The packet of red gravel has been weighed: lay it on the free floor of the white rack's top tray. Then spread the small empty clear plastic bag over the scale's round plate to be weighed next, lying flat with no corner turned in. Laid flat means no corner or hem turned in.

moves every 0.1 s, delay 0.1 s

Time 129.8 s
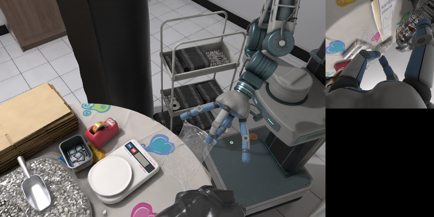C549 R537654357444557440461418458005t500488657i619500642m500512658r381500642e593566442

R499502501m500508499r493500494
R497500503i504500497m500504500
R494500506
R491499508
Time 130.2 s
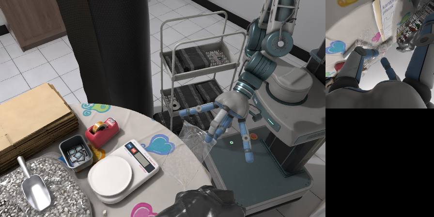C549 R536655359444557440461418458015t500483657i624500638m500517657r376500638e593566442

R489500510
R489500510
R491500509
R494500506
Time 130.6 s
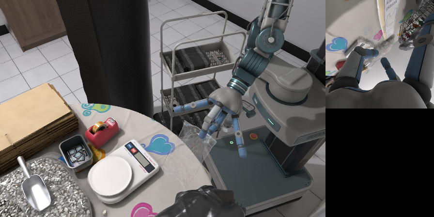C549 R532655362444557440461418458015t500483657i624500638m500517657r376500638e592566445

hold
hold
Rt500505500m500495500
hold
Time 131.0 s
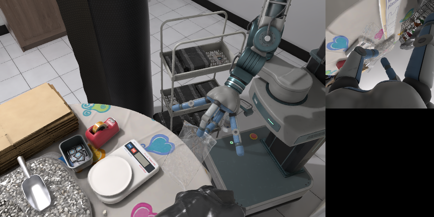C549 R531655363444557440461418458013t500484658i624500638m500516657r376500638e592566445

Rt500505500m500495500
Rt500505500m500495500
Rt500505500m500495500
Rt500506499m500495500
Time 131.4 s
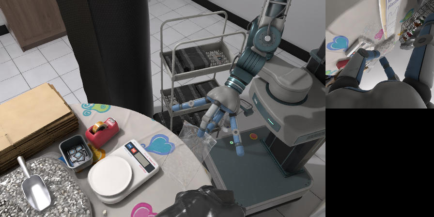C549 R531655363444557440461418458002t500489659i624500638m500510658r376500638e592566445

Rt500507499m500495500
Rt500502499m500495500
Rm500493499
Rt500508496i499500501m500494496
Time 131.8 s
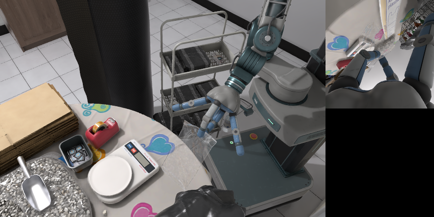C549 R531655363444557440461418458000t500489659i624500638m500507659r376500638e592566445

Ri497500503m500493495r503500503
Rt500510496i495500504r505500504
Ri495500504m500493496r505500504
Ri495500504r504500504
Ri493500505r507500505
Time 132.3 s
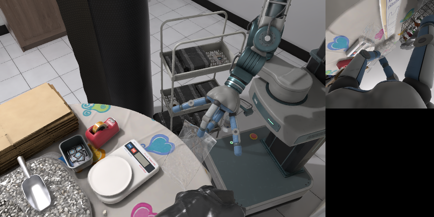C549 R531655363444557440461418458000t500490659i618500643m500509659r382500643e592566445

R500499498i494500505m500492496
Ri495500504r503500502
Rr503500502
hold
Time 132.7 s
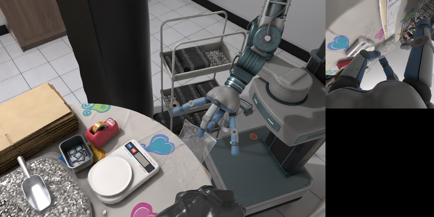C549 R531655363444557440461418458000t500490659i612500648m500509659r388500648e592566445

hold
hold
hold
hold
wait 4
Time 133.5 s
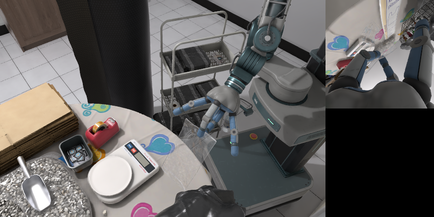C549 R531655363444557440461418458000t500490659i612500648m500509659r389500648e592566445

hold
hold
hold
hold
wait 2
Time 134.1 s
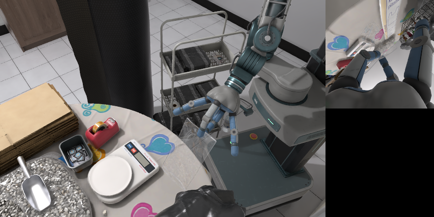C549 R531655363444557440461418458000t500490659i612500648m500509659r389500648e592566445

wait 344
R500498498
hold
R500497498
R500496498
R500495498
R500494498
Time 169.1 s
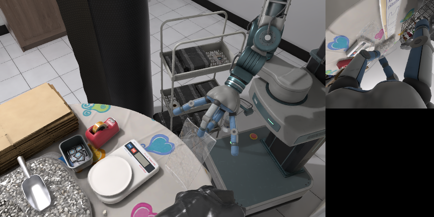C549 R531654363444558441461418458000t500489660i612500648m500507658r389500648e592566446

R500500500500500500500
R500501499
hold
hold
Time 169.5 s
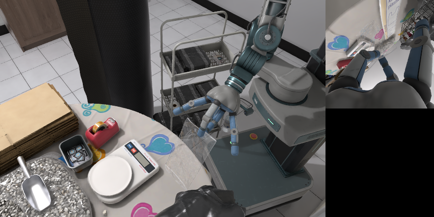C549 R531655363444558441461418458000t500489660i612500648m500508658r389500648e592566446

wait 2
R500499498
R500499498499499500500t500512494m500489494
Rt500515492i498500501m500484491r504500503
Rt500516491i495500503m500482489r507500505
Ri494500504r507500504
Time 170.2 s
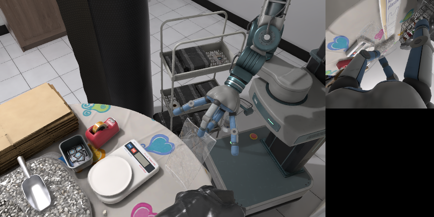C549 R531655363444558440461418458000t500489660i610500649m500508658r392500650e592566446

Ri493500504r505500503
Ri493500504r504500502
Rr505500502
Ri495500502r504500502
